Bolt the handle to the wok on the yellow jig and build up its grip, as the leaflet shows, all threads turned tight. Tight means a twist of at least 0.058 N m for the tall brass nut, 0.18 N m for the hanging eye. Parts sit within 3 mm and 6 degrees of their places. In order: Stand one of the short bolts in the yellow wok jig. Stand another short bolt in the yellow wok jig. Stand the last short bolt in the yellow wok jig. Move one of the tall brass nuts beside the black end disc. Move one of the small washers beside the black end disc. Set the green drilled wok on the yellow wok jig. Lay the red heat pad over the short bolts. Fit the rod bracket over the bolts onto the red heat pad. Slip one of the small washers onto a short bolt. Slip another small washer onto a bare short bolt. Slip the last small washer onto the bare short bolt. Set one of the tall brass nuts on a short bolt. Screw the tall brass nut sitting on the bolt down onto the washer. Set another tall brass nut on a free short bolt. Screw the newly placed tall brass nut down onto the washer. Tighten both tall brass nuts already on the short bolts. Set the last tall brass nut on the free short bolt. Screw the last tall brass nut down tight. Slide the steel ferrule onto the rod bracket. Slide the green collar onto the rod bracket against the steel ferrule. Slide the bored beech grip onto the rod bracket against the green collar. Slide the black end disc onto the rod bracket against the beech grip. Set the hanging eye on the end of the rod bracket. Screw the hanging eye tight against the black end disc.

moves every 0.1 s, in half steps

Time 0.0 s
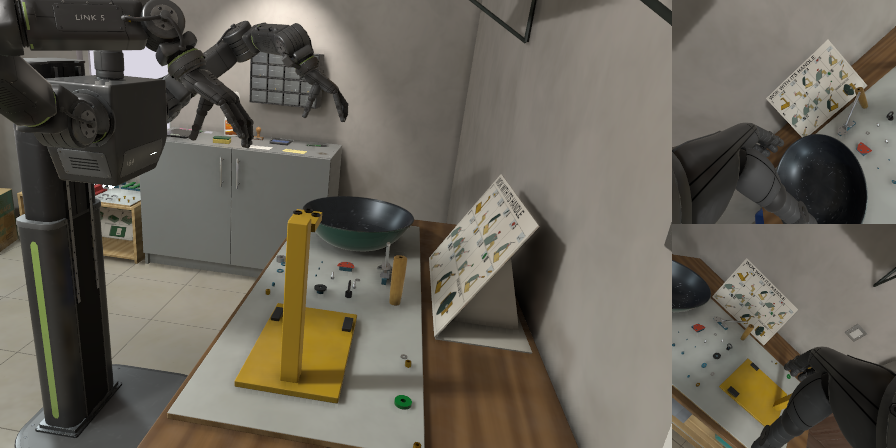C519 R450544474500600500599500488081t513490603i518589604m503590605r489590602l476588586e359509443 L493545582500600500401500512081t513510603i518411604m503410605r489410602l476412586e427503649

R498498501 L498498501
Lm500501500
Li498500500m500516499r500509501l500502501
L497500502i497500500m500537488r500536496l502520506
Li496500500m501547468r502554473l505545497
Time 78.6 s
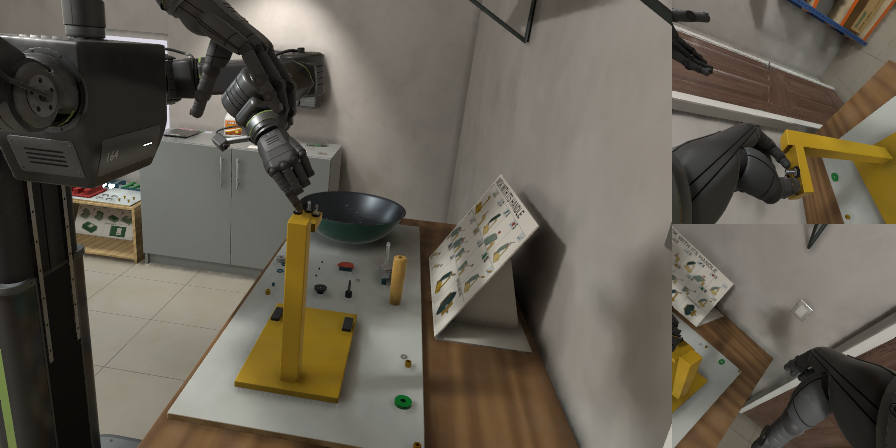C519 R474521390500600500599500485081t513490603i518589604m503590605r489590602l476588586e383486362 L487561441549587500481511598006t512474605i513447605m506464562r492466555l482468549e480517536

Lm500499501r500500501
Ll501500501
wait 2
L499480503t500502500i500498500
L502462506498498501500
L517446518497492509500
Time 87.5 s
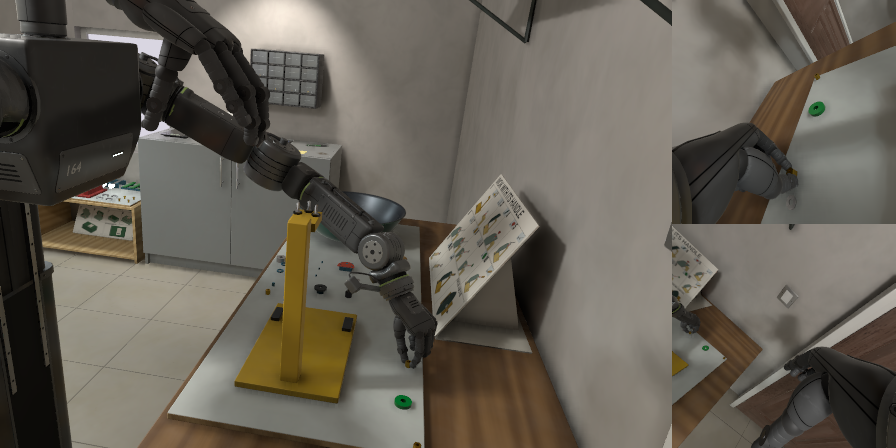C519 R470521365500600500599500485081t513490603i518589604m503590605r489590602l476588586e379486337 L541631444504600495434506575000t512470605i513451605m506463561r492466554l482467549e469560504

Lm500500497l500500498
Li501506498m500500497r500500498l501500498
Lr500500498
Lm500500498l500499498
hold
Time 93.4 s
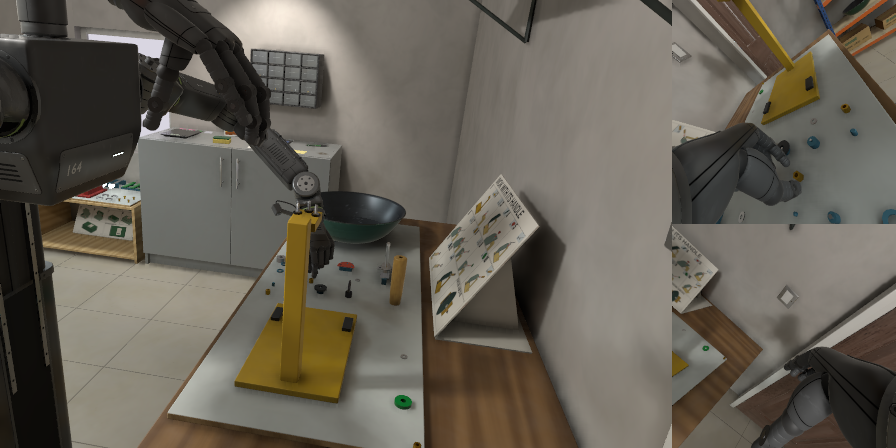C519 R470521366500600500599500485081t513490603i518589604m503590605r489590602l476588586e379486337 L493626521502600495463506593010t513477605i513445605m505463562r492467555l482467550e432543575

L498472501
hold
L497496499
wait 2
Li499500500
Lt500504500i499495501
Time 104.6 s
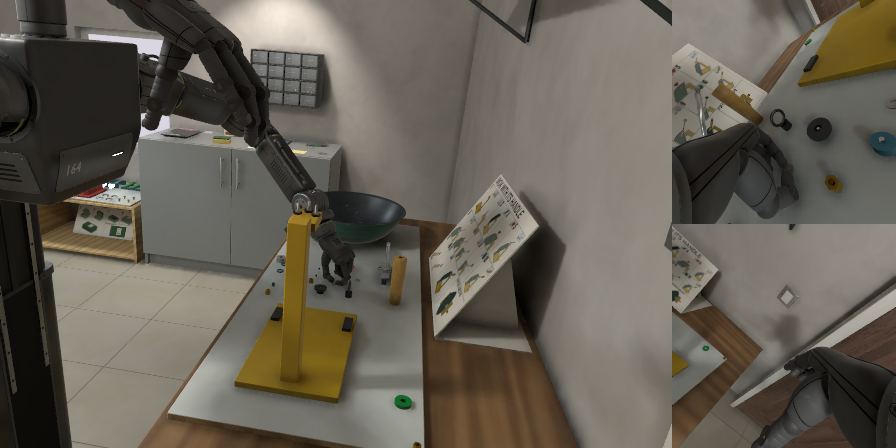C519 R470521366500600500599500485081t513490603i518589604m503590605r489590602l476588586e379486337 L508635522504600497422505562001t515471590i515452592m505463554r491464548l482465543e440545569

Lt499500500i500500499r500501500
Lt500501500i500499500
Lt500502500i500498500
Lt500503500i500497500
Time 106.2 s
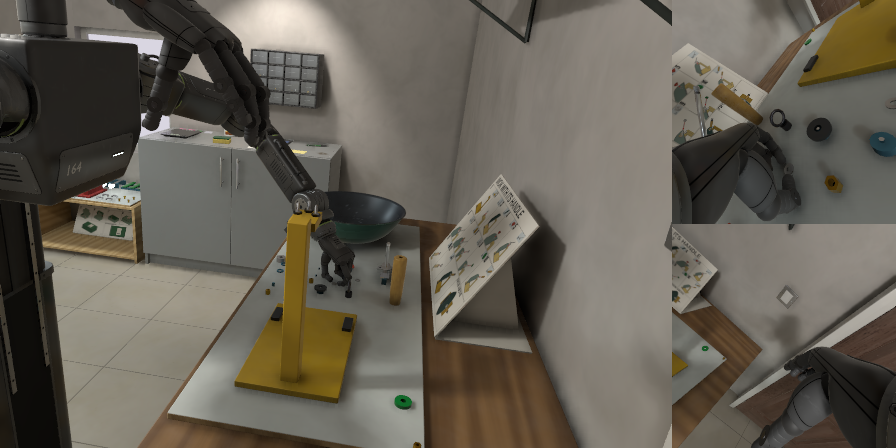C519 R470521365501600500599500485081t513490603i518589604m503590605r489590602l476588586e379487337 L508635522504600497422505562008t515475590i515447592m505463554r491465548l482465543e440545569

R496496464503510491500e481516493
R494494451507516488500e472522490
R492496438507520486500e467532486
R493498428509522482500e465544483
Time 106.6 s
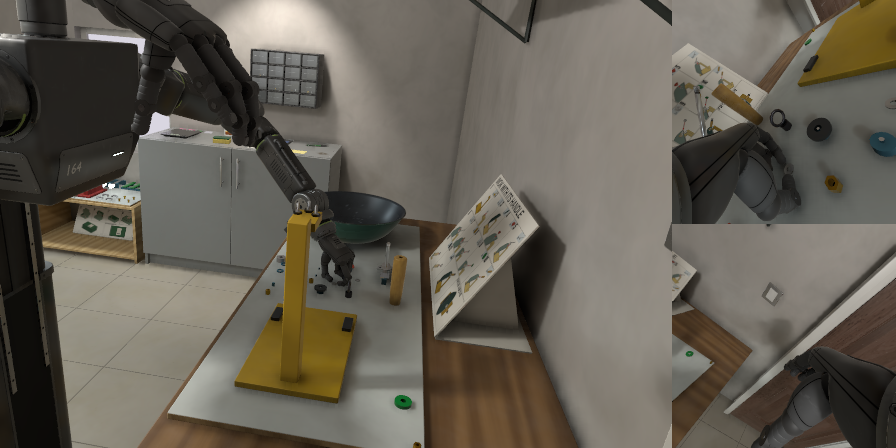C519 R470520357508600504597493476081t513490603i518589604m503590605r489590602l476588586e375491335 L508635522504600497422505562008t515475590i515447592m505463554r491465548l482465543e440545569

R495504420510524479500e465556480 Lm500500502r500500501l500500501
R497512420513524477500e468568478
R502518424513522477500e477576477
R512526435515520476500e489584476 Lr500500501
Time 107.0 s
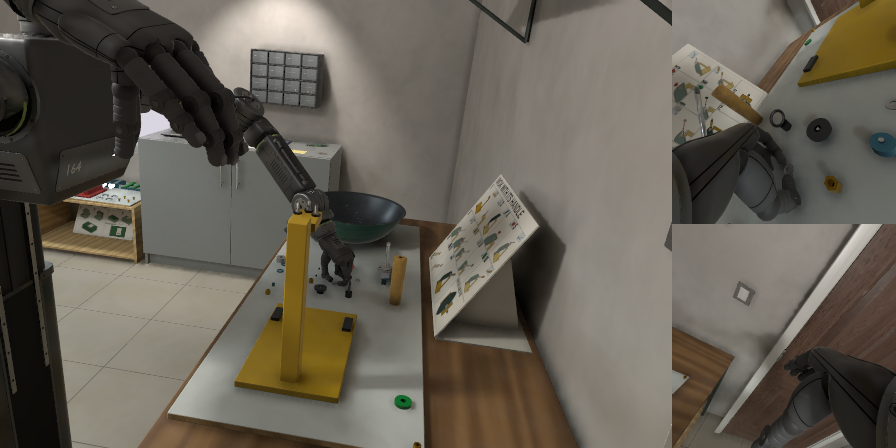C519 R471522343522597510591483462081t513490603i518589604m503590605r489590602l476588586e369502331 L508635522504600497422505562008t514475590i515447592m505463556r491465549l482465544e440545569

R525530447515516476500e506586477 Li499499500m500501503r500500502l501502502
R540532466513512477500e523586477 Lm500501504l500501502
R553532486512506478500e543582478 Lm500500505l501502504
R566526509507500478500e557572481 Lr500500502
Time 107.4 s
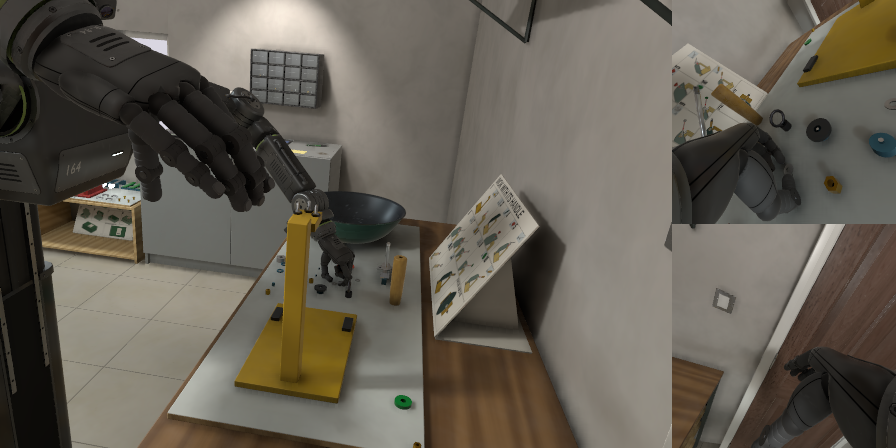C519 R478528338536592516586475455081t513490603i518589604m503590605r489590602l476588586e371516327 L508635522504600497422505562008t514475590i515446592m505463560r491465551l482467547e441545569

R578516530503496479500e572560486 Lm500500502l501501503
R584504547496492479500e583542491 Le503500501
R586490561491490479500e587522497 Lm500500501r500500502e500500500
R585476571484488479500e588502502 Lt500499500e502502499
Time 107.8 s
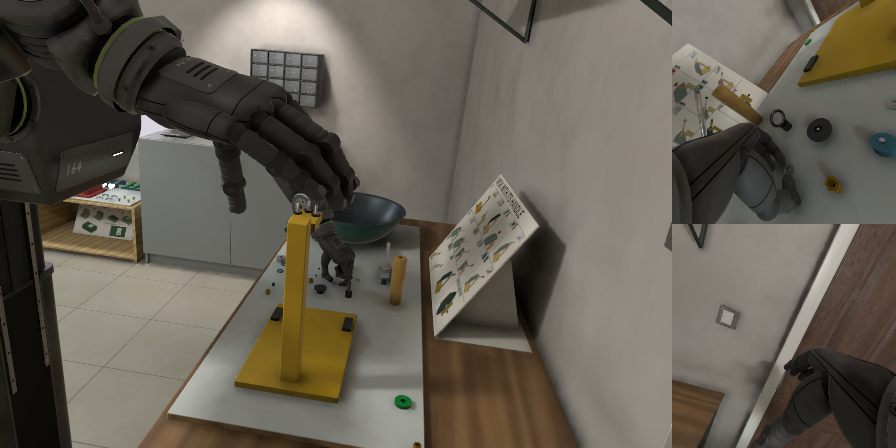C519 R493528345545588516584464459081t513490603i518589604m503590605r489590602l476588586e384525325 L508635522504600497422505562008t514475590i515446592m505463562r492465554l482468549e440545569

R579464575478486481500e585482508
R570456576472488480500e580466512 Lr500500501
R561452570471488481500e569456514
R551450562471490481500e559450516 Lr500501501
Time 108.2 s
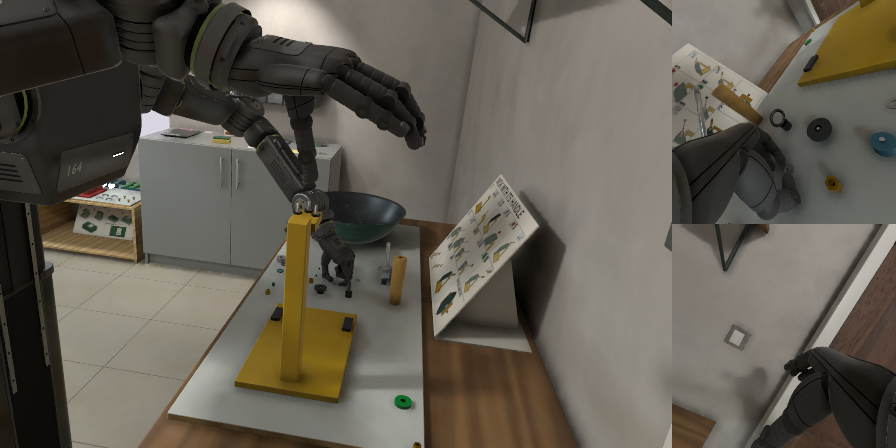C519 R506521357554584507582450472081t513490603i518589604m503590605r489590602l476588586e398520327 L508635522504600497422505562007t515474590i515446592m505463562r492465555l482468550e440545569

R540450553472492483500e547448517
R530452542473494484500e535446517
R522456533474496486500e527452516
R514462524478498488500e519460514
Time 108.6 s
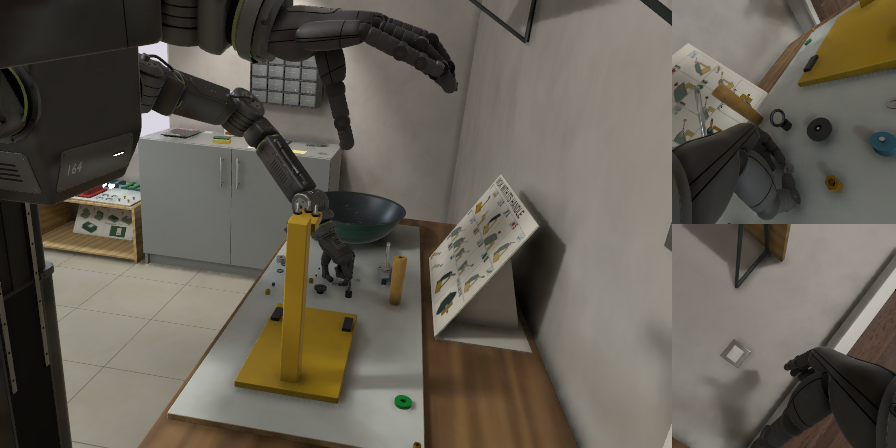C519 R512514364560580497578440483081t513490603i518589604m503590605r489590602l476588586e404511330 L508635522504600497422505562007t515474590i515446592m505463562r492466555l482468550e440545569

R509470518483498492500e512466511
R505480511489498495500
hold
hold
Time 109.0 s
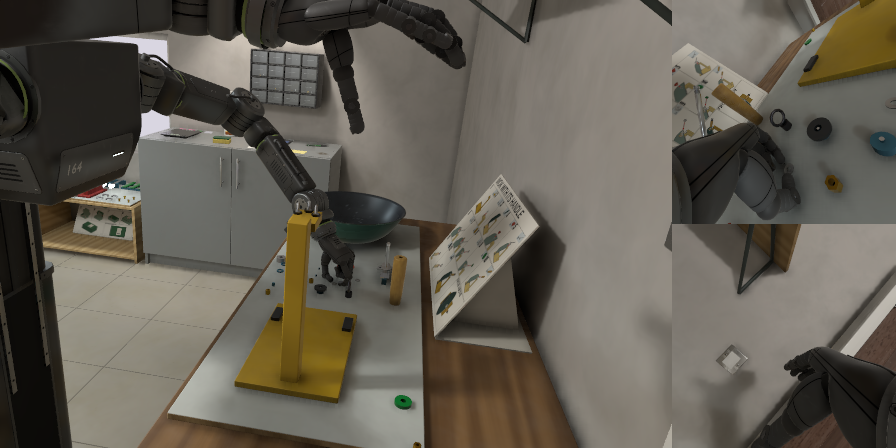C519 R513510366563577491576436489081t513490603i518589604m503590605r489590602l476588586e406507331 L508635522504600497422505562007t515474590i515446592m505463562r492466555l482468550e440545569

R497498499499500498500
hold
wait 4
R496498501
R494498499
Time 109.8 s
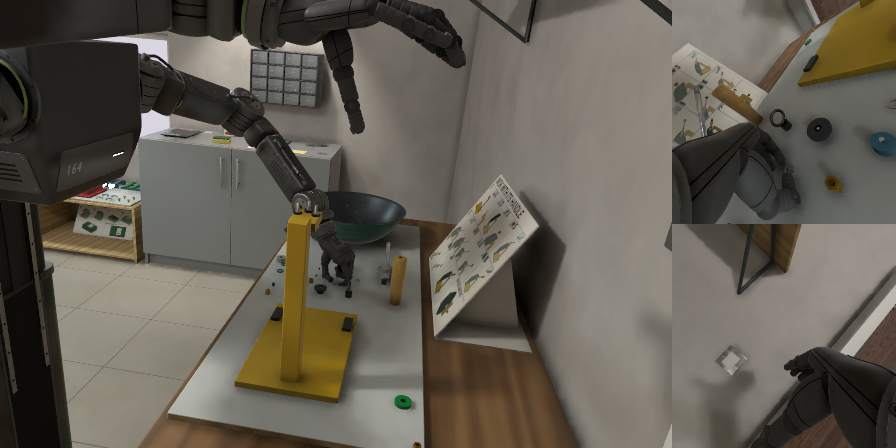C519 R513510366563577491576436489081t513490603i518589604m503590605r489590602l476588586e406507331 L508635522504600497422505562007t514474590i515446592m505463562r492466555l482468550e440545569

hold
hold
hold
Rt500504501i500496501m500496500r500496500l500497502 L497480499
R498498501t500509501i500491501m500491500r500491500l500493504 L499458498
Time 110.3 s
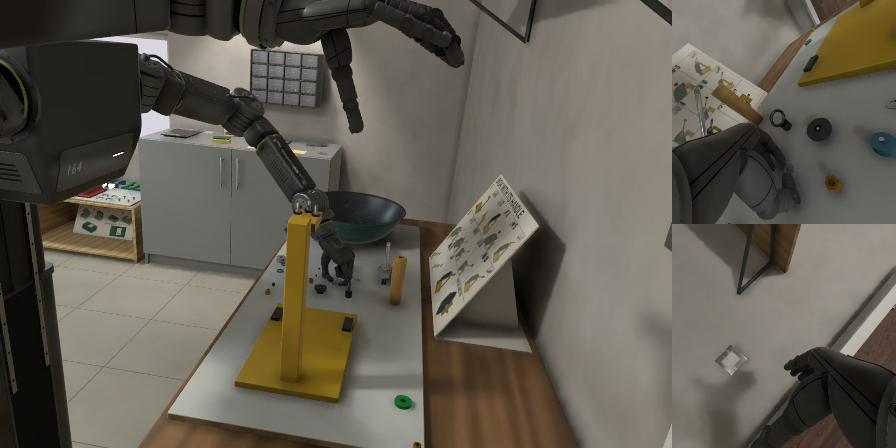C519 R513510366564577491576436489081t513490604i518588605m503589605r489589602l476587586e405507331 L508634522504600497422505562007t514474590i515446592m505463562r492466555l482468550e440544569

Rt500511501i500487501m500488500r500488500l500491504 L505424497499496498500
Rt500512500i500488500m500488500r500488500l501490504 L512400489497490495500
Rt500506500i500497500m500496500r500494500 L520382487496484493500
Rt500513500i500495500m500497500r500494500l500495501 L526372481496482491500
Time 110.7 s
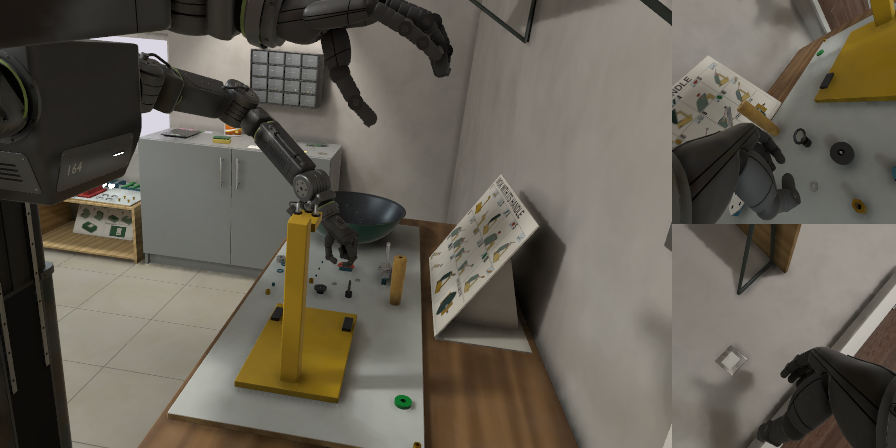C519 R513510366564577491576436489060t513503605i518575605m503576605r490576602l477577591e405507331 L509622521505600497420506559007t514474590i515446592m505463562r492466555l482468550e436539573

Rt500503500i500498500m500498500r500498500l500497501 L528370481496480491500
Rt500503500i500496500m500495500r500496500 L530368480496478491500
Rt500505500i500498500m500498500r500498500l500499500 L530370480494478492500
Rt501521497i500490500m500495500 L529370478493478490500
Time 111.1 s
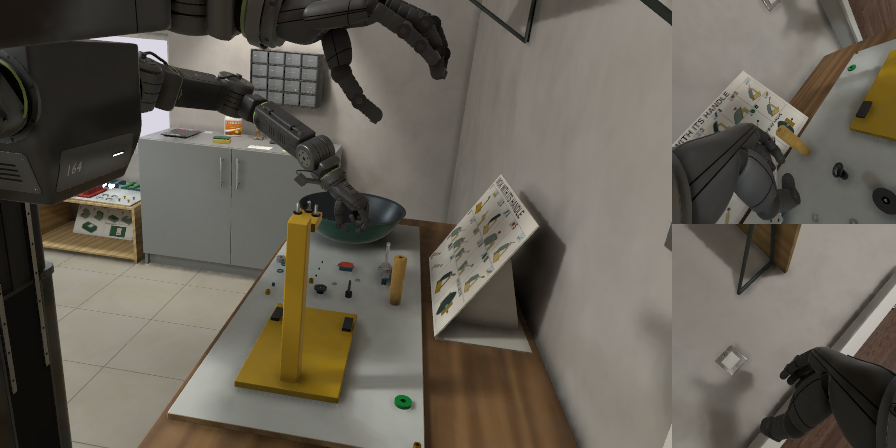C519 R513510366564577491576436489051t513508605i518572606m503573605r490572602l477573592e406507331 L515600518511599495414512549007t514474590i515446592m505463562r492466555l482468550e434535575

Rt500503500i500499500m500499500 L529370478495480489500
Rt500493500m500498500 L528370481495480489500
L528370481496480491500e522474490
L528370481494478492500e527474487
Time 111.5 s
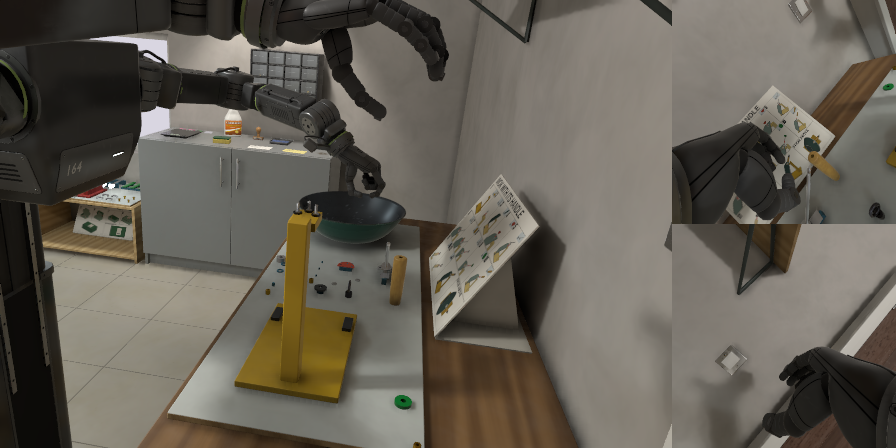C519 R513510366564577491576436489047t513511605i518570606m503571605r490571602l477573592e406507331 L521576514518598494409519536007t514474590i515446592m505463562r492466555l482468550e435531575

L528374481496480491500e532470486
L526384481496482491500e531476482
L519406485497484492500
L514432488497488495500
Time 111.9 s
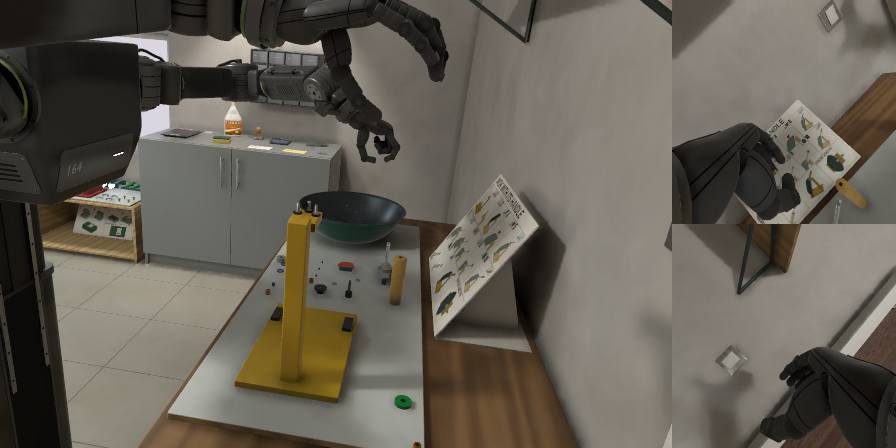C519 R513510366564577491576436489050t513508604i518570606m503570605r490571602l477573592e406507331 L526556511524597494406524525007t514474590i515446592m505463562r492466555l482468550e440527572

R496498501 L507462496
hold
hold
L497498499
hold
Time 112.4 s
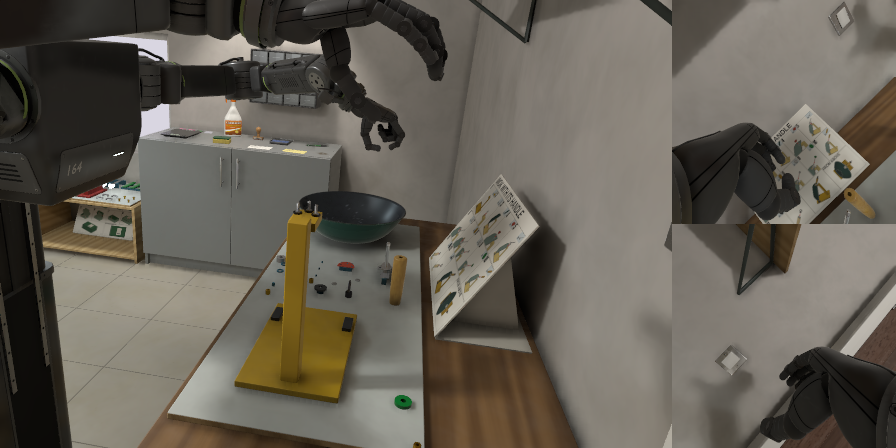C519 R513510366564577491576436489050t513508604i518570606m503570605r490571602l477573592e405507331 L527551510525597494406526522007t514474590i515446592m505463562r492466555l482468550e441526572

hold
B500503500
B499510499
R498498504500502500500 B497521497
B495533495
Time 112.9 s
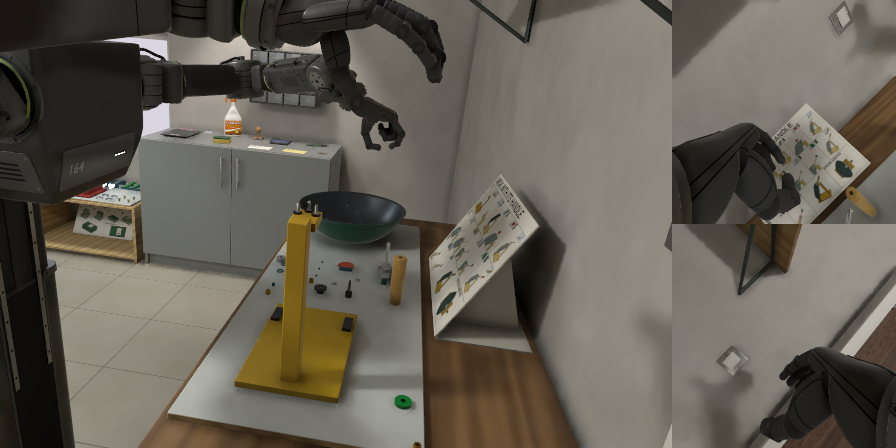C519 R513510368563577491576436488050t513508604i518570606m503570605r490571602l477573592e405507335 L527551512525597494406525523007t515474590i515446592m505463562r492466555l482468550e442526576

B494543494
R497494514 B494551493
B493557492
B493561491
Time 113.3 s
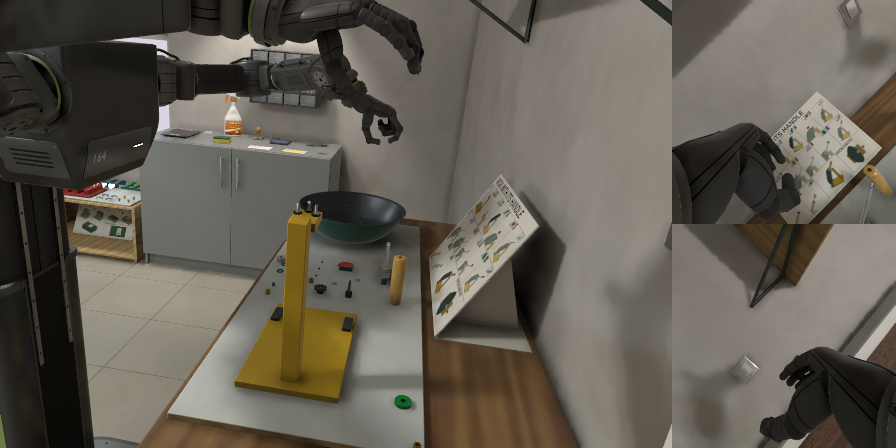C519 R511510388563577489576436487050t513508604i518570606m503570605r490571602l477573592e403507356 L529551532525597493407526525007t514474590i515446592m505463562r492466555l482468550e444526595

B492562491
B492561492
B493559492
B494554493
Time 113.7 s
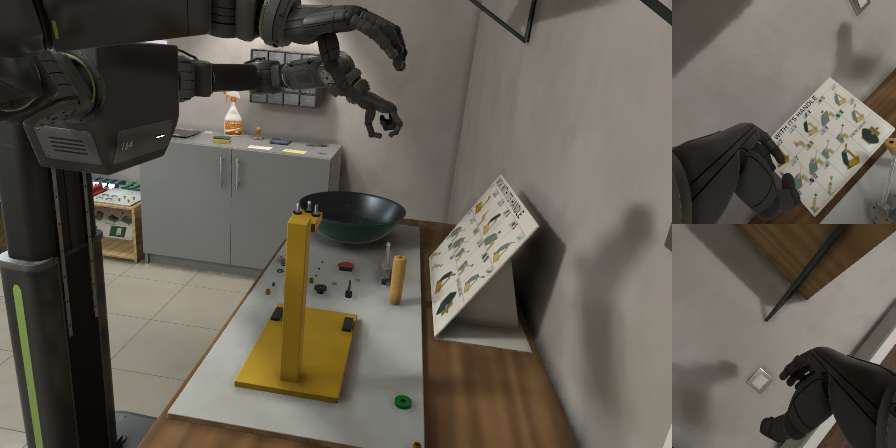C519 R510510411563577487575436485050t513508604i518570606m503570605r490571602l477573592e401507381 L531551555525597493407526527007t514474590i515446592m505463562r492466555l482468550e449526620

B494547493
B495538495
B496528496
B498517498
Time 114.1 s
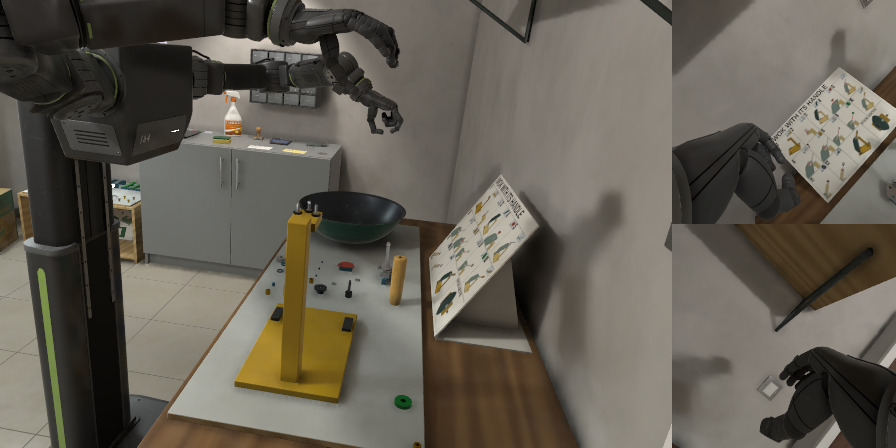C519 R510510427563577486575436484050t513508604i518570606m503570605r490571602l477573592e400507398 L534551570524597492408526528007t514474590i515446592m505463562r492466555l482468550e452526635

B499507499
B499508499
B496517497
B494529496
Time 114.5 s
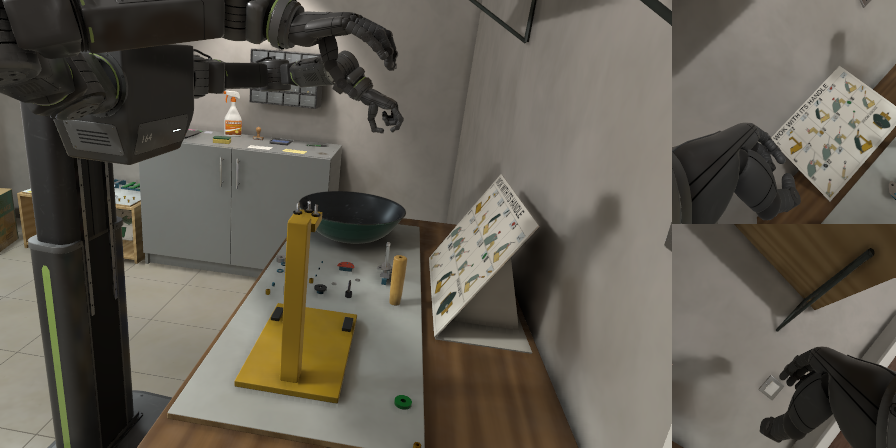C519 R510511428562577486575436482050t513508604i518570606m503570605r490571602l477573592e400507403 L534551571524597493408525529007t515474590i515446592m505463562r492466555l482468550e453526640

B492539495
B491548494
B489555492
B488560491
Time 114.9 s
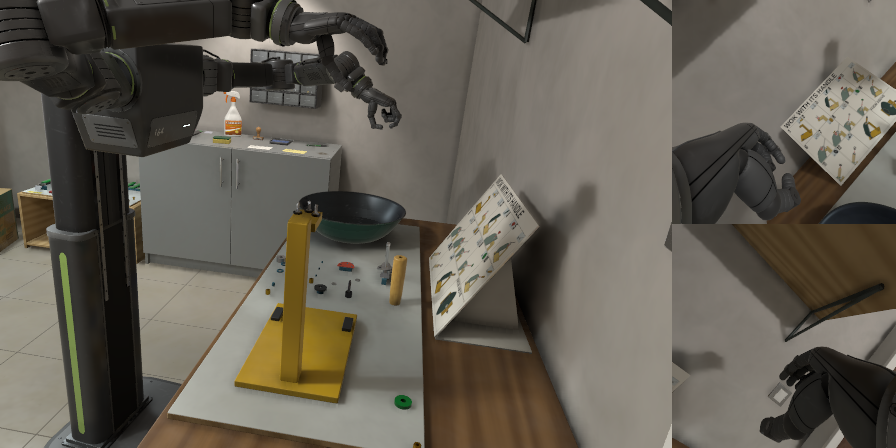C519 R508509445562577485575436482050t513508604i518570606m503570605r490571602l477573592e398507422 L535551588524597492408526530007t514474590i515446592m505463562r492466555l482468550e455526659

B488562491
B488562492
B488559492
B489555492
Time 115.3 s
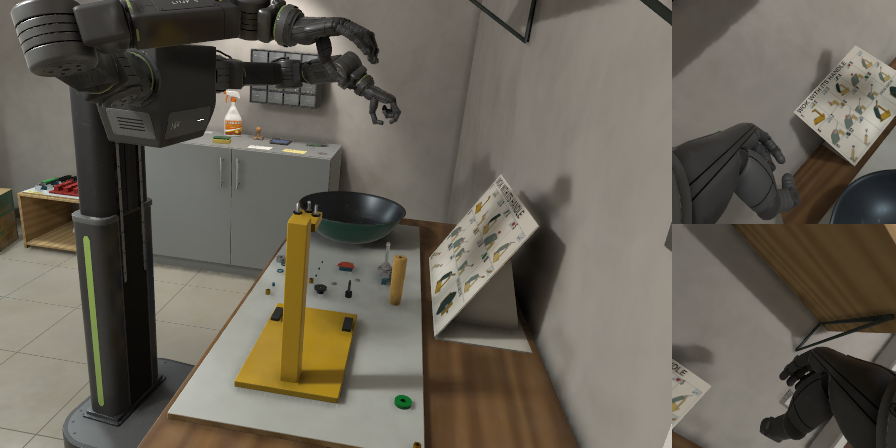C519 R507510471562577483574436480050t513508604i518570606m503570605r490571602l477573592e396507448 L537551613524597491409526533007t514474590i515446592m505463562r492466555l482468550e459526683

B491549493
B492542495
B494532496
B496521497
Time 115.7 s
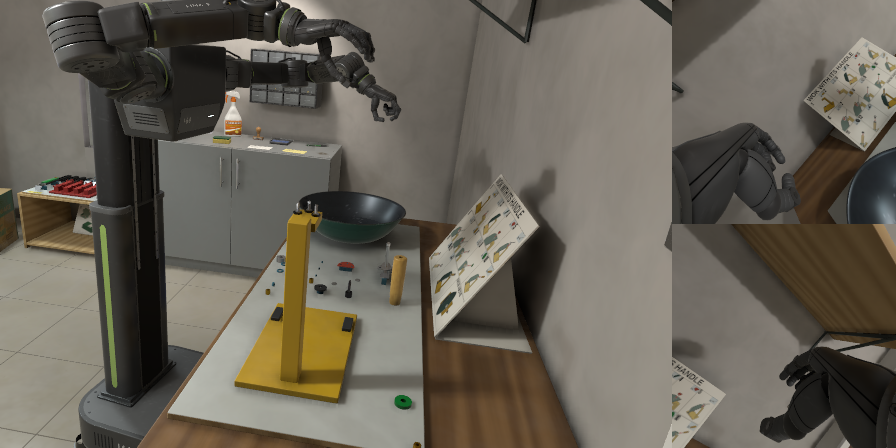C519 R507510488561577482574436479050t513508604i518570606m503570605r490571602l477573592e395507467 L539551629524597490410526534007t514474590i515446592m505463562r492466555l482468550e462526700

B498510498
hold
hold
hold
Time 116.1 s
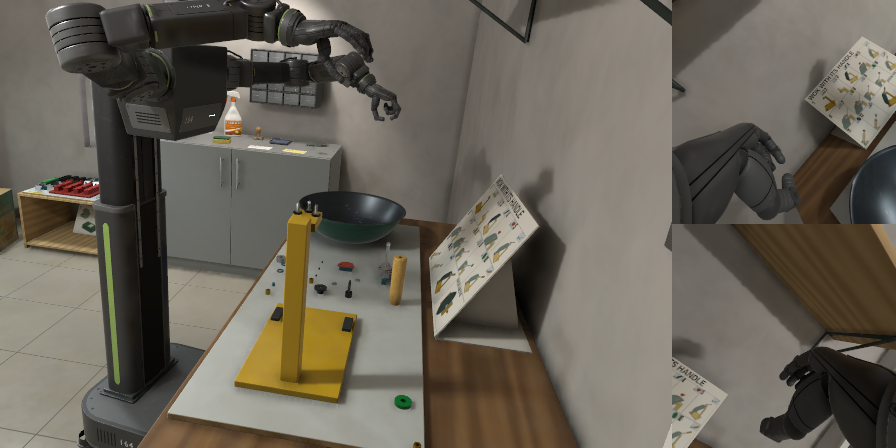C519 R506510489561577482574436478050t513508604i518570606m503570605r490571602l477573592e395507469 L540551630524597491410526535007t514474590i515446592m505463562r492466555l482468550e463526703

hold
hold
R496510519501496502500
R496526534503494505500
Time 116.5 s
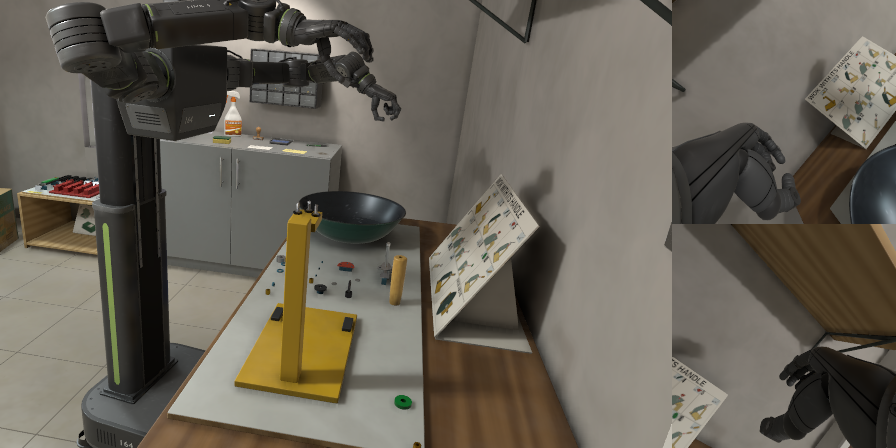C519 R506510490561577482574436479050t513508604i518570606m503570605r490571602l477573592e395507469 L540551631524597491410526535007t514474590i515446592m505463562r492466555l482468550e463526703

R493546558507488510500
R493562579509484513500
R492574597510480515500
R492578604511478517500e533502507
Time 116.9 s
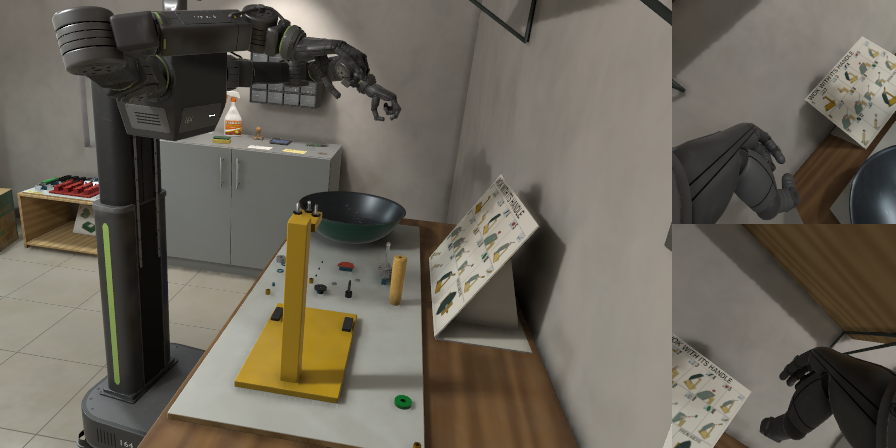C519 R506520502557581490579442482050t513508604i518570606m503570605r490571602l477573592e398508470 L540551630524597491410526535007t514474590i515446592m505463562r492466555l482468550e463526703

R492582606511478517500e541498511
R492582606509476518500
R492584606511476517500
R492584606512476518500
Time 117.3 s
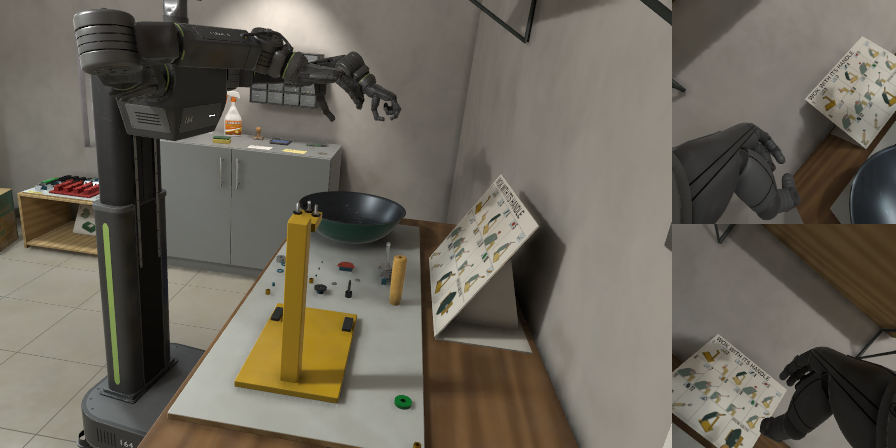C519 R504534521550587502587451490050t513508604i518570606m503570605r490571602l477573592e405508471 L540551631524597491410526535007t514474590i515446592m505463562r492466555l482468550e463526703

R492584606512478518500
R490584605512478518500e564510524
R490584605512478518500
R490584605512476518500
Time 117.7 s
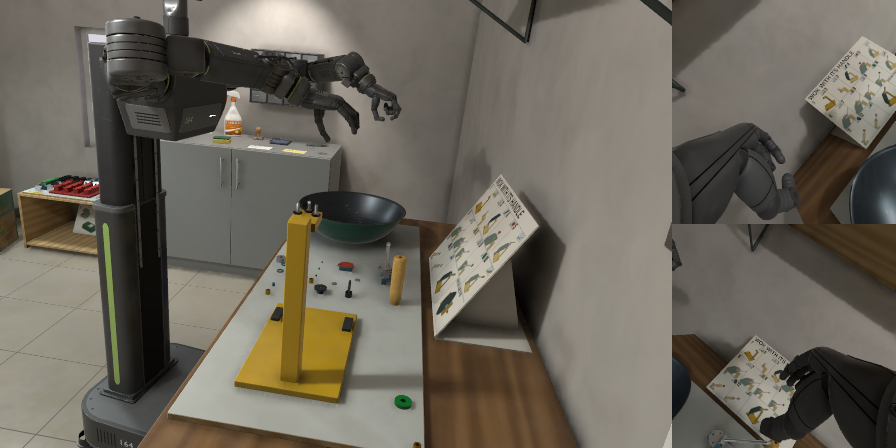C519 R503547537540591513591460497050t513508604i518570606m503570605r490571602l477573592e416511475 L540551631524597491410526535007t514474590i515446592m505463562r492466555l482468550e463526703

R490586605512476518500
R490586605512478518500
R490586605511478517500e574538542
R490586605511478517500e573540548
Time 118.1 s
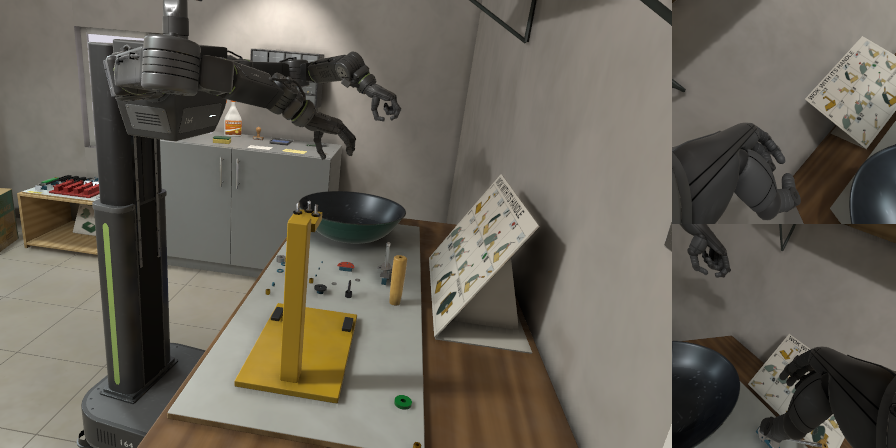C519 R502564557526593525595471509050t513508604i518570606m503570605r490571602l477573592e428516481 L540551631524597491410526535007t514474590i515446592m505463562r492466555l482468550e463526703

R490586605511476517500e569542553
R490586605512476518500e565548555
R492586604512478518500e564552561
R492584604512478518500e560550566
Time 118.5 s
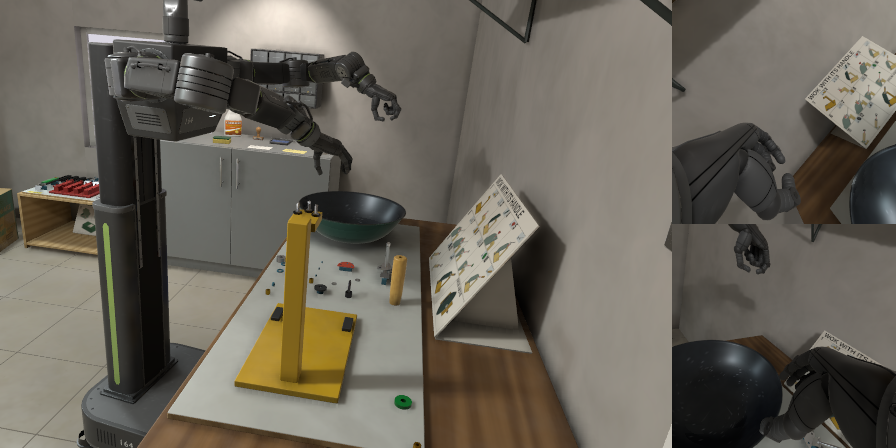C519 R500579576512593534596480520050t513508604i518570606m503570605r490571602l477573592e440524490 L540551631524597491410526535007t514474590i515446592m505463562r492466555l482468550e463526703

R493582601511478517500e555552569
R493576594512480514500e547550567
R494562574509484511500
R494544552507488507500
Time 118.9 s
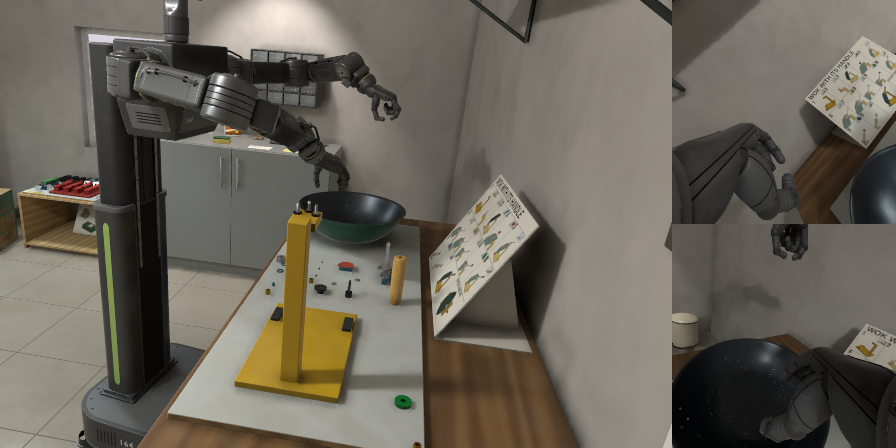C519 R499592592499592540594488531050t513508604i518570606m503570605r490571602l477573592e448532501 L540551631524597491410526535007t514474590i515446592m505463562r492466555l482468550e463526703

R496524529
hold
hold
R499498498500500500500
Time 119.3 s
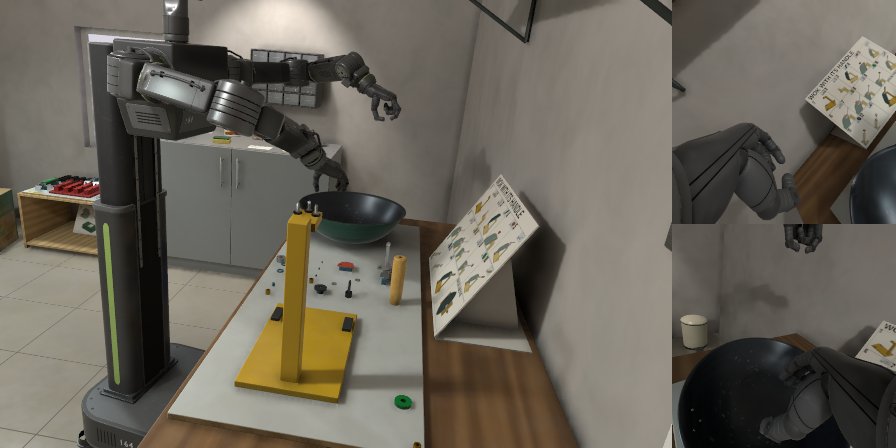C519 R499595596496591542594489533050t513508604i518570606m503570605r490571602l477573592e450534504 L540551631524597491410526535007t514474590i515446592m505463562r492466555l482468550e463526703

hold
hold
hold
hold
R496498498
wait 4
R498500497
hold
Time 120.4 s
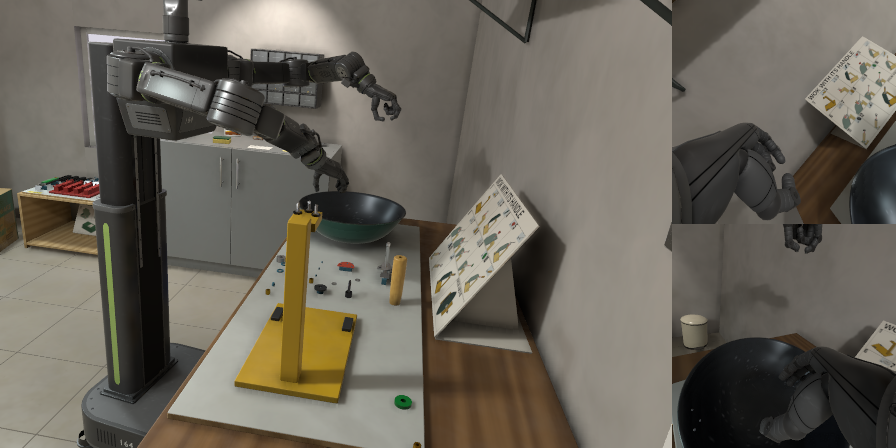C519 R499595596496591541594489533050t513508604i518570606m503570605r490571602l477573592e450534504 L540551631524597491410526535007t514474590i515446592m505463562r492466555l482468550e463526703

hold
hold
R483508499502502496500t500501500r500499500l500499500
R467522498505502489500i500499500m500499500
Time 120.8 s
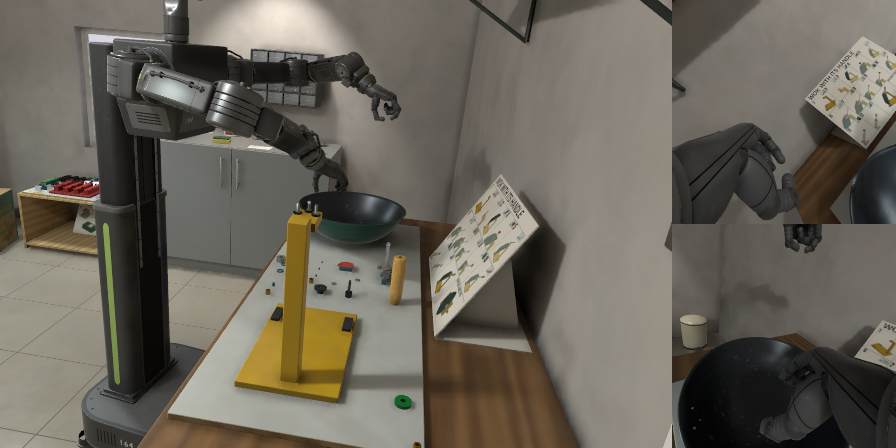C519 R499596596496591542594489533050t513508604i518570606m503570605r490571602l477572592e449535504 L540551631524597491410526535007t514474590i515446592m505463562r492466555l482468550e463526703

R442540496507504481500
R426554494508506473500
R424560498510508472500
R435562503508508473500e430620489
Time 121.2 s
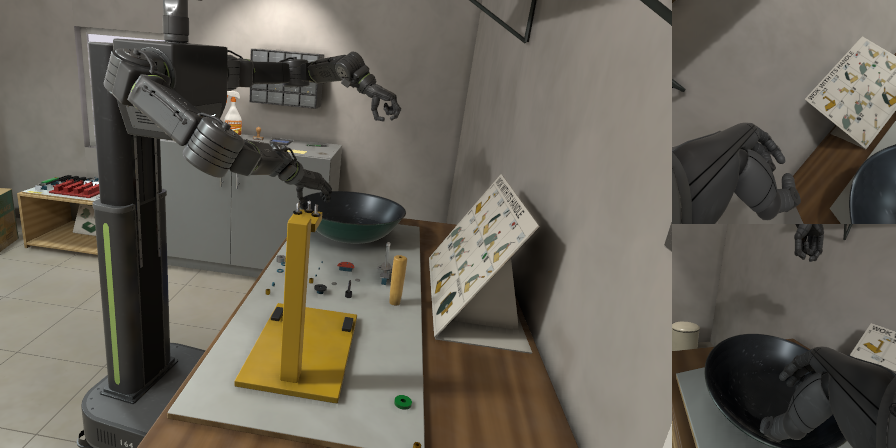C519 R487605596511588546592473529048t513509604i518569606m503570605r490571602l477572592e440553498 L540551631524597491410526535007t514474590i515446592m505463562r492466555l482468550e463526703

R456562513507506481500e450592507
R477560520504502488500e470568520
R495556525e486550529
R503552527e493540533
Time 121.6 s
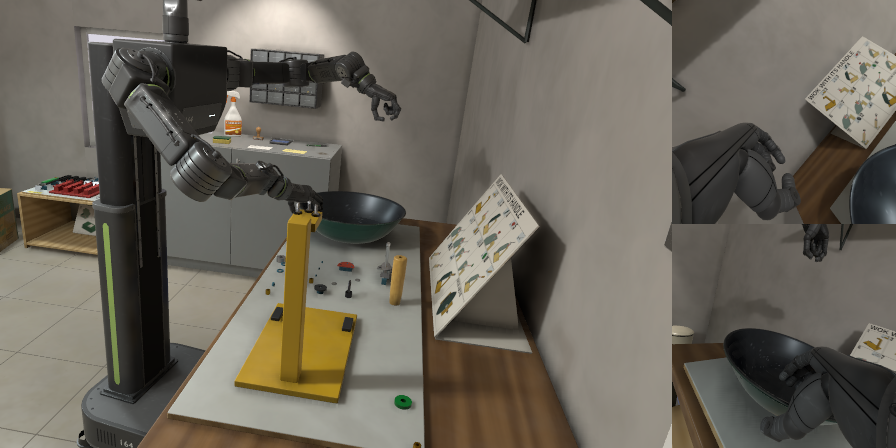C519 R484615599518586547590466527048t513509604i518569606m503570605r490571602l477572592e434567501 L540551631524597491410526535007t514474590i515446592m505463562r492466555l482468550e463526703

R506544523e498532533
R503536519e499526527
R501522512e499516517
Re501508509
